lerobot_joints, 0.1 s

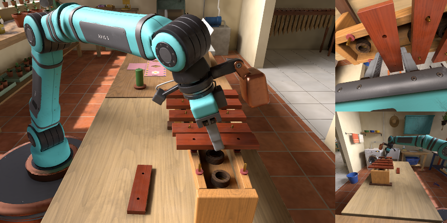R joints 46 24 65 15 74 -44, 724 -609 192, 37 -2 -93, 7 100 0, 43. Camera 582 -1049 506, 7 87 -48, 100 -8 0
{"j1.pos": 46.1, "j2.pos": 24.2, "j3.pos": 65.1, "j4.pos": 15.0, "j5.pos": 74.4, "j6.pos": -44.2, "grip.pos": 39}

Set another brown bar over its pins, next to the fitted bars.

{"j1.pos": 46.1, "j2.pos": 24.2, "j3.pos": 66.5, "j4.pos": 15.1, "j5.pos": 73.2, "j6.pos": -44.7, "grip.pos": 30}
